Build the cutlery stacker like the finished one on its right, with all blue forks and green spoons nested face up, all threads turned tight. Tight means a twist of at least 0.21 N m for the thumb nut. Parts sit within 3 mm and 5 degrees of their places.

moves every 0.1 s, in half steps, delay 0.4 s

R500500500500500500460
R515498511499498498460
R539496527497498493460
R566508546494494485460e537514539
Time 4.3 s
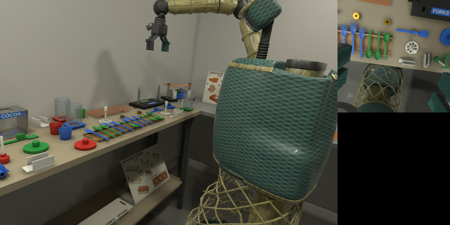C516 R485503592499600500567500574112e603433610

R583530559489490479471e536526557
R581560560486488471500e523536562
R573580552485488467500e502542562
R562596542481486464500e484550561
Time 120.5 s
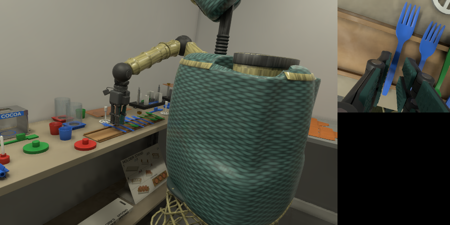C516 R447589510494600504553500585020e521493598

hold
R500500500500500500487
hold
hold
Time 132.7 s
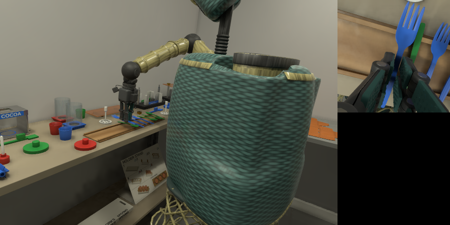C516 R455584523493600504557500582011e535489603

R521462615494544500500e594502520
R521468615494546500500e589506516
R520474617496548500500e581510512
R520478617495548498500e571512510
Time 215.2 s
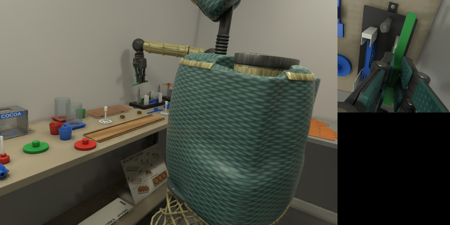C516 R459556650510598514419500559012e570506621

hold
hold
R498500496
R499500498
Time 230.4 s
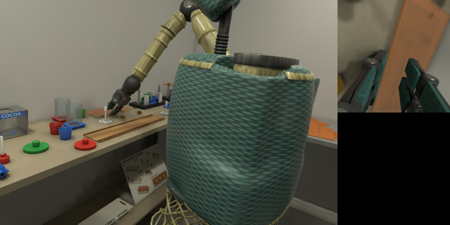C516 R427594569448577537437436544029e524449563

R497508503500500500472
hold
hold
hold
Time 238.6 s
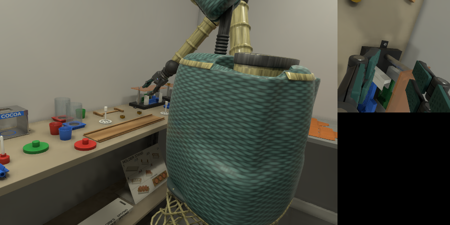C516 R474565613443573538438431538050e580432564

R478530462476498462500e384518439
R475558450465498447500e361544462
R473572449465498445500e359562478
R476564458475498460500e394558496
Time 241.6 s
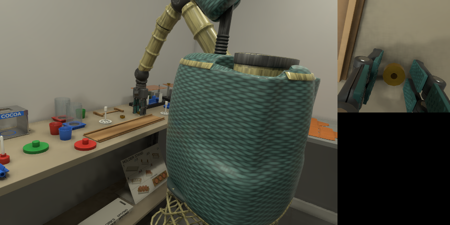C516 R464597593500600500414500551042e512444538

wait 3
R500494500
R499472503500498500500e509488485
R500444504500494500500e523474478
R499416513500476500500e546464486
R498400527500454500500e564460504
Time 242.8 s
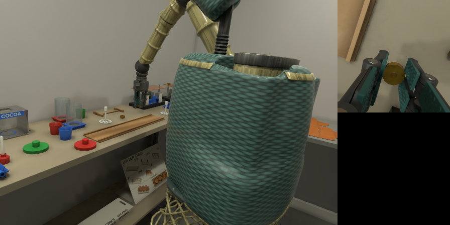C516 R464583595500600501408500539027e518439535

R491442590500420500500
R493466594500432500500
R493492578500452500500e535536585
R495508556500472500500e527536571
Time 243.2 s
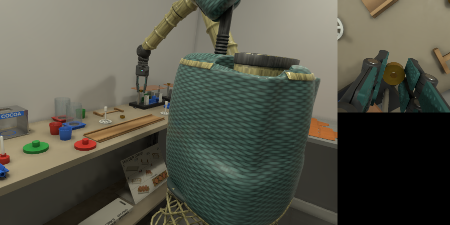C516 R463562608500600500402500481027e535433544

R497508529501488502500e515522541
Re507506512
R499498498
hold
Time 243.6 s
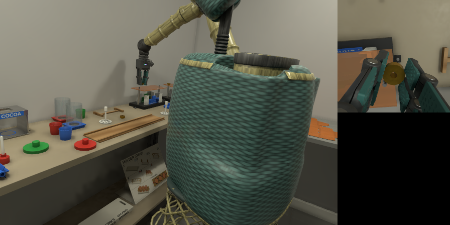C516 R462556626500600500420500440027e547439564

hold
hold
R487506510500488500500e505518528
R477512522500478500500e511538554
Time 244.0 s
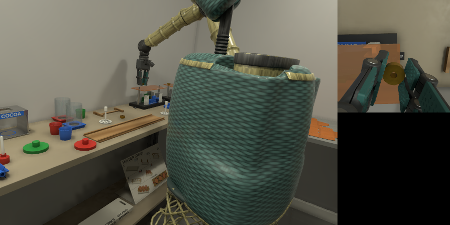C516 R462557629500600500422500438027e549441569

R476518527500478500500e514544561
R480516521500482500500e516540554
R489510509e513528538
R496512500e512518523
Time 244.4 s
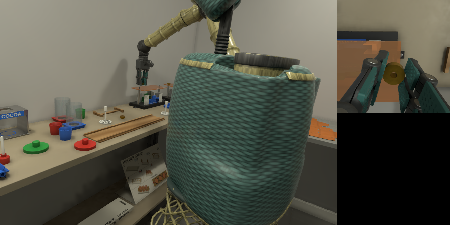C516 R460557630500600500426500433027e549443572

R499518498e510516520
R499522498e508516520
R499524498
hold
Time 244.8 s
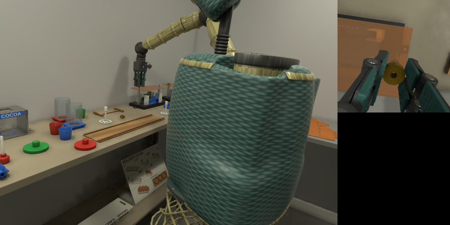C516 R457561634500600500433500426027e552451583

hold
hold
R501502497
R501486497
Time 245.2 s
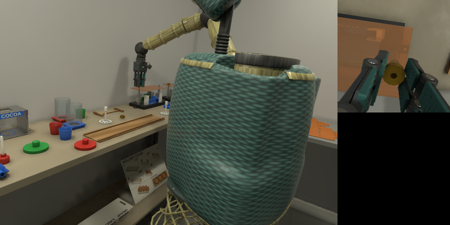C516 R457561634500600500433500426027e554453586

R509474490
R517470482
R523482478
R524492479
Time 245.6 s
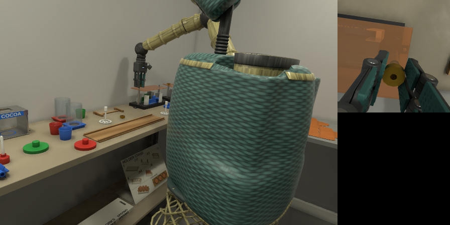C516 R457562634500600500433500426027e554453586

R515498485
R506498493
hold
hold
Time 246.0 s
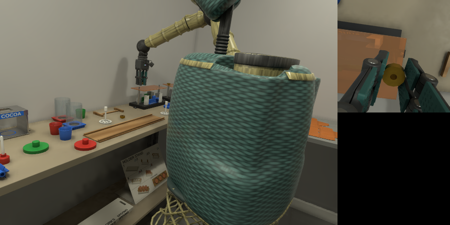C516 R461557631500600500433500426027e558450583

R487504510503500503500
R476510521507500508500
R474514521507500508500
R483514516505500507500
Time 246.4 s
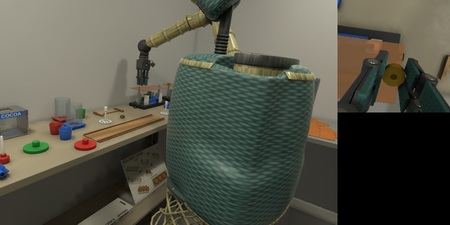C516 R462557629500600500433500426027e560448583

R492512507
R498512501
R499512498
R500512500
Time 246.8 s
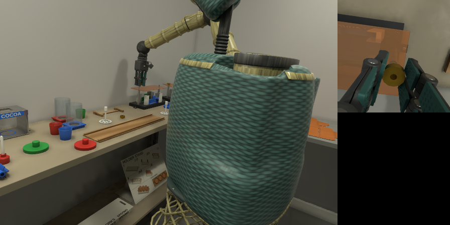C516 R458559633496600504432500426027e558450584

R500508500
hold
hold
hold
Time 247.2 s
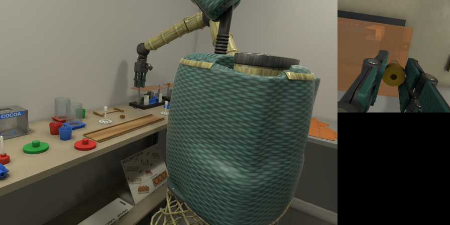C516 R457562634495600505432500426027e557451585

R500506500
R500512500
R500512500
R498504501
hold
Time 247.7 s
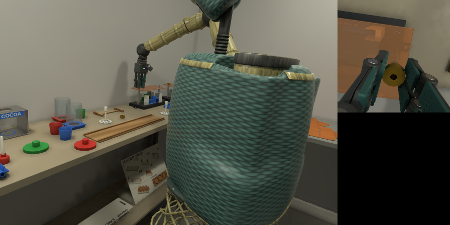C516 R457563634495600504432500426027e557452585

hold
R498502501
R498502501500500500510
R498502501500500500509
R500500500
hold
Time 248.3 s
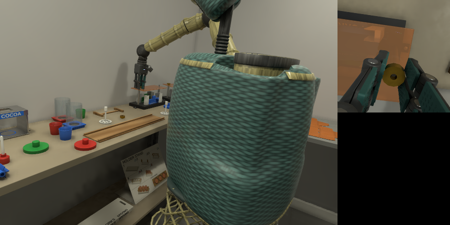C516 R457564634495600504433500426027e557452585

hold
hold
hold
R500496500496500495500
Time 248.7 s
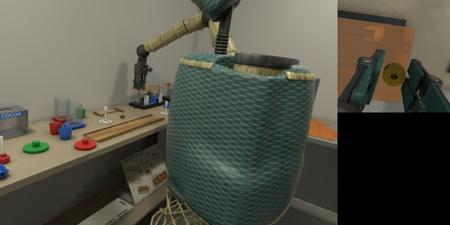C516 R457564634495600504433500426036e556452585

R499492498492500490464
R497496499493500492500
hold
hold
hold
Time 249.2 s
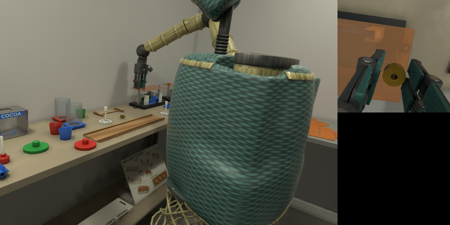C516 R457564634496600503433500426036e556453586

hold
hold
hold
hold
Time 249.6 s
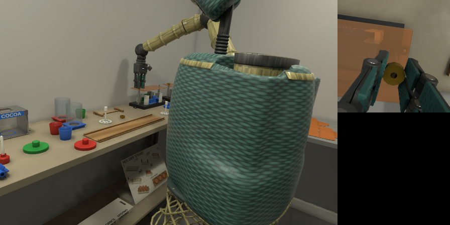C516 R457563634500600500433500426027e555454587

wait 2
R500500500500548500500
R500502500502596499500
R500504500501616497500e443468439
R500504500501618497500
R500504500501616497500
R501504502501616497500
R501504502501618497500e428486430
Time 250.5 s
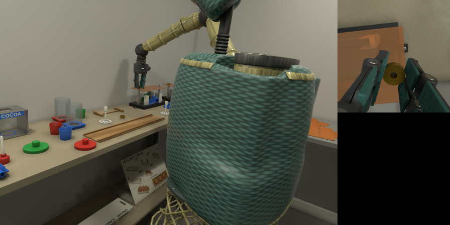C516 R457563634499600500412499453026e551451582

R501504502501618497500
R501504502500618496500
R503504501500618496500
R503504501500618496500e423508434
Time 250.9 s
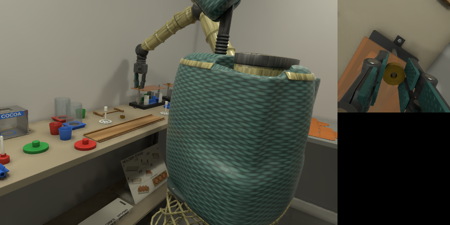C516 R457563634499600500408499539026e539446569

R503504501501616497500
R503502501501618497500
R503502501500616496500
R503502501500606496500e459518467
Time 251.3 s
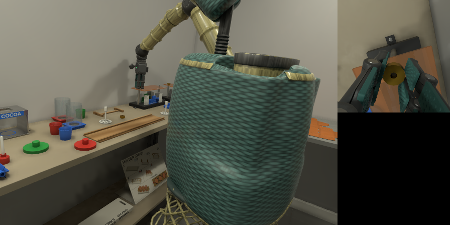C516 R457563634499600500472500596026e525444556

R503502501501596497500e488506492
R503502501502590499500e501500502
R503502501501590497500e497502499
R503502501501590497500e497502499
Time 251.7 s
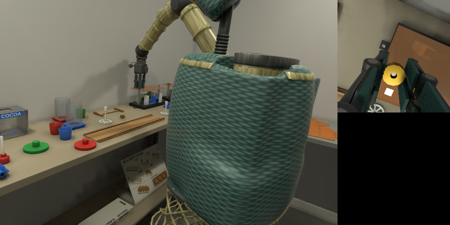C516 R457563634499600500555501583026e510447543

R503502501501590497500e494504496
R503502501501590497500e494504496
R503502501501590497500e498502501
R503502501499590498500e502498504
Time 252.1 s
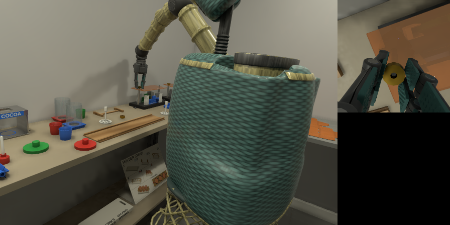C516 R457564634499600500596501527026e509448542

R503502501499588498500e495502498
R503502501501588497500e495504498
R501502502501590497500e498502501
R501502502499590498500e498502501
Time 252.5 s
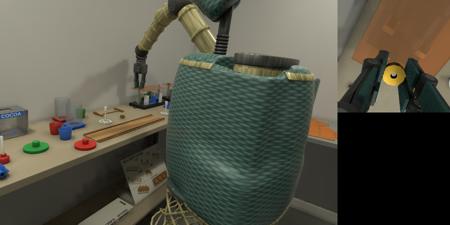C516 R457564634500600500592500461026e509448542

R501502502500590500500e498502501
R501502502500590500500e502500504
R501502502499590498500e499502503
R501502502499590498500e498502501
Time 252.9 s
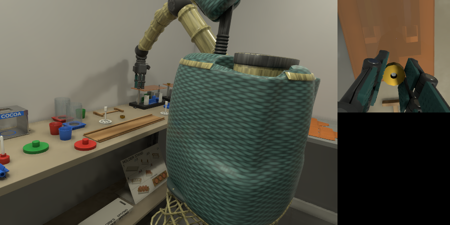C516 R457564634500600500548500412026e509448542

R501502502500590500500e503500503
R501502502502588499500e497502499
R501502502501588497500e494504496
R501502502500564500500
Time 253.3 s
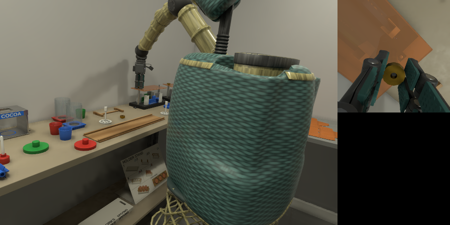C516 R457564634500600500482500402026e509448542

hold
R501500502502506499500
hold
hold
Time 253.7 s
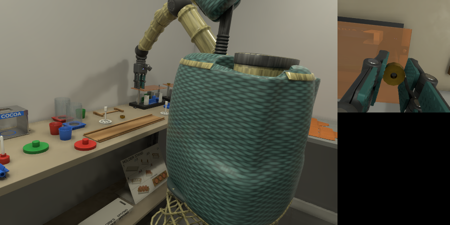C516 R457564634500600500425500434026e509448542

R501500502500498500510
hold
hold
hold
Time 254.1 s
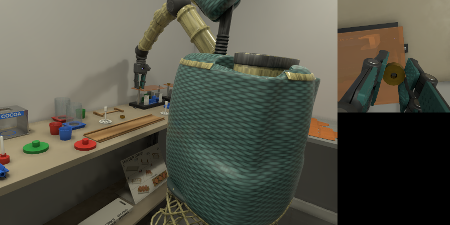C516 R457564634500600500417500444026e508449541

R499500498501484497500
R500500500501440497500
R503500501500400500500
R503500501498382501500e571478562
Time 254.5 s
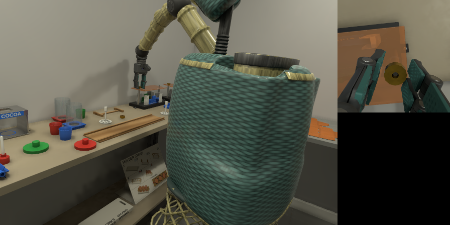C516 R457564634499600500417499444037e508449541

R502500499498380501500
R500498500498380501500
R499498498498382501500e570496564
R500498500498382501500
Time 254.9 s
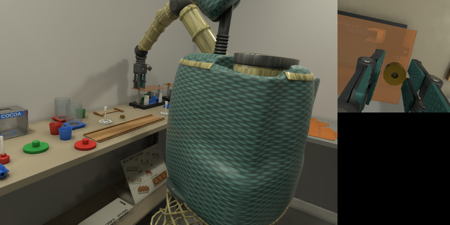C516 R457564634501600500447501415037e513447546

R500500500498380501500
R499500498498380501500e568514567
R499500498498382501500
R500500500498382501500
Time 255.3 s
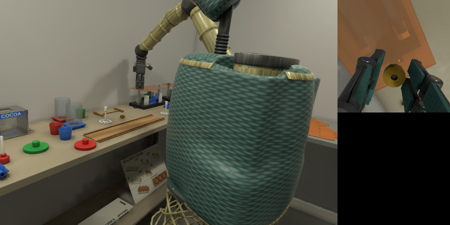C516 R457564634501600500533500406037e528444559

R500500500498382501500e559530565
R499498498498382501500
R500500500498382501500
R500500500498380501500e547540556
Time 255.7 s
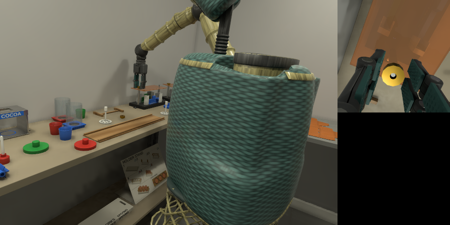C516 R457564634501600500595499467037e542447573

R500500500498382501500
R500500500498384501500e540544551
R499500498500386500500
R497500499500386500500e533544543
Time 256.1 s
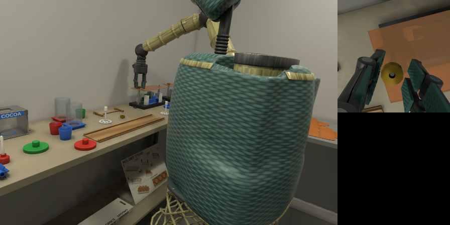C516 R458564634501600500585499553037e554454586

R497500499498388501500
R500500500498390501500
R500500500498390501500e524542531
R499498498500390500500
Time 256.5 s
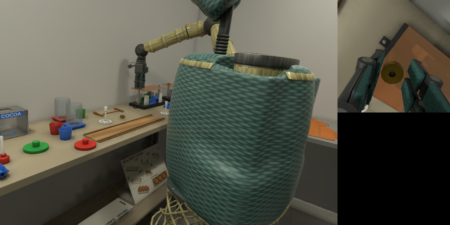C516 R458564634501600500513500599037e563463597

R499500498500392500500e518540529
R499500498498392501500
R500500500498392501500
R498500501500392500500e511536521
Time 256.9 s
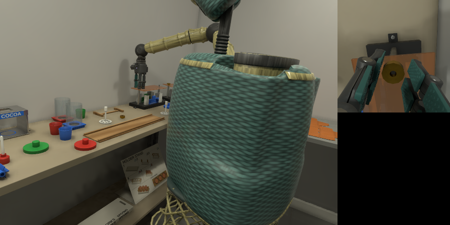C516 R457564634501600500435500576037e568472604

R499498498500392500500
R499502498498406501464
R499500498498446501500
hold
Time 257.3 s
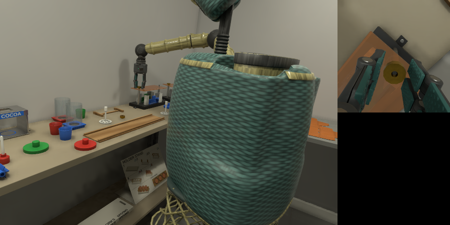C516 R458564634500600500400500504037e572480610

hold
R501498502502514499500e499500498
R501498502502556499500
R501498502502592499500
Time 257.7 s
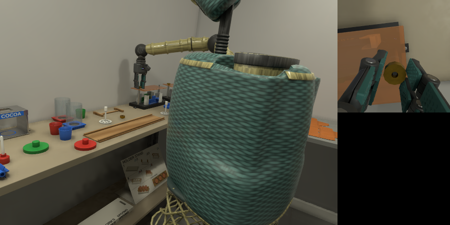C516 R457564634500600500418500443028e573485613

R501498502502606499500e489468483
R501500502502610499500
R501500502502610499500
R501500502501612497500e483462474
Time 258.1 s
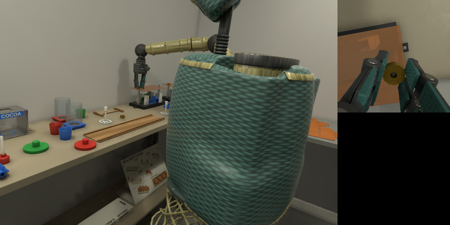C516 R457564634500600500409500458027e573484612

R501500502501610497500
R501500502502610499500e480460472
R501500502502612499500
R501500502501614497500e475458465
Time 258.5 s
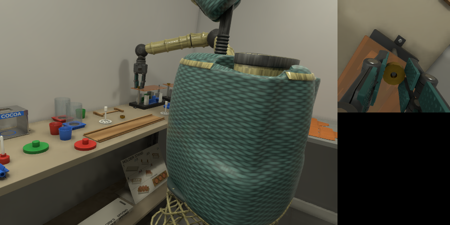C516 R457564634500600500407500536027e571477608

R501500502501614497500
R501500502501616497500e467458457
R501500502503616497500
R501500502503618497500e459456452
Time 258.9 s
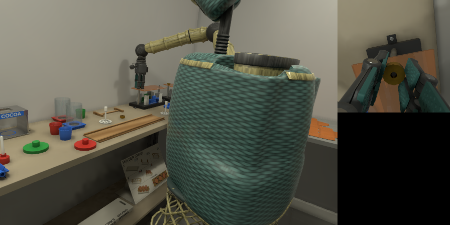C516 R457564634500600499463500593027e567469602

R501500502501620497500
R501502502502622499500
R501502502504620498500e447462439
R502502504503620497500
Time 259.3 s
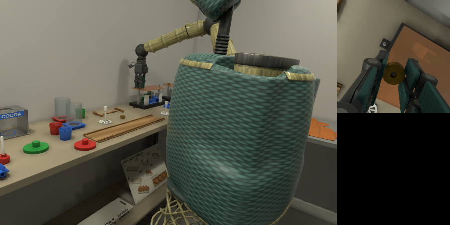C516 R457564634500600499546501589027e560460594

R503502503501622497500
R503502503503622497500e436474433
R503502503503620497500
R503502503501620497500
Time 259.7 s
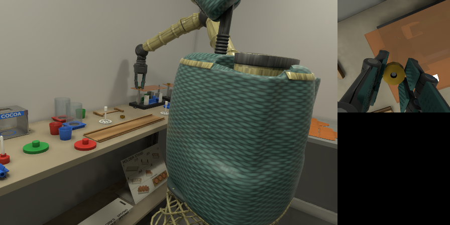C516 R457564634499600500598501520027e551451583

R503502503501620497500e427490433
R503502503502620495500
R503502503502620495500e426504435
R503502503501620497500
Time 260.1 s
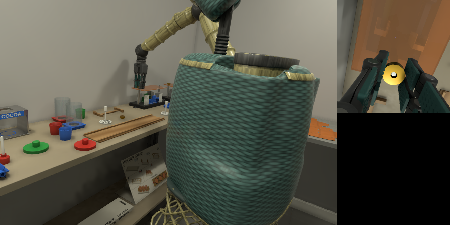C516 R457564634499600500577500436027e538446569

R504502505501620497500
R504502505503620497500
R504502505503606497500
R503502503503562497500
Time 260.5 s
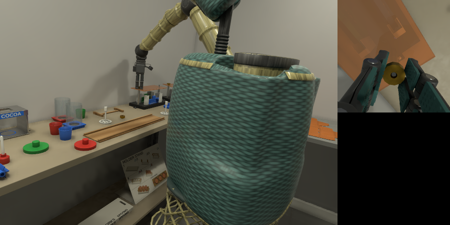C516 R457564634500600500497500400027e524445555

hold
hold
R504502505502500499510
R504502505502500499509
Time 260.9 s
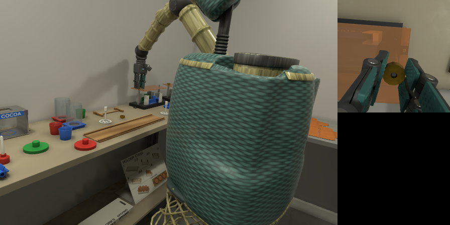C516 R457564634500600499423499437027e509448543

hold
R499500498
R499498498500498500500
R499500498500464500500
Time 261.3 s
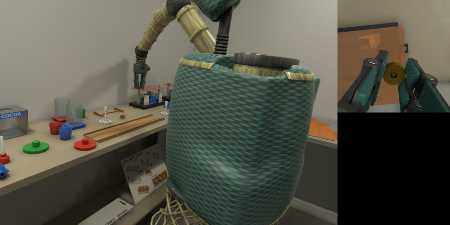C516 R457564634500600500417500444029e507449541

R502500499500416500500e547482541
R502500499498388501500
R500498500498380501500
R499498498498382501500e568488561
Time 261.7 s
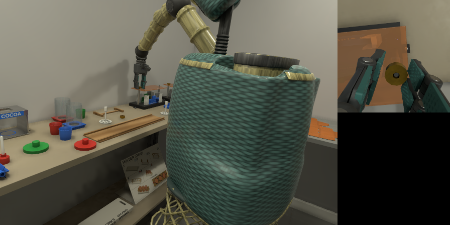C516 R457564634500600500418500443036e507449541

R499498498498380501500
R500498500498380501500e570500566
R500500500498382501500
R499500498498382501500
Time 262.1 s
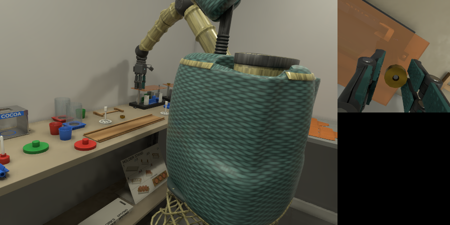C516 R458564634500600500478500403036e519445551

R499500498498382501500e565516564
R500500500498382501500
R501500502498382501500e561526566
R499500498498380501500
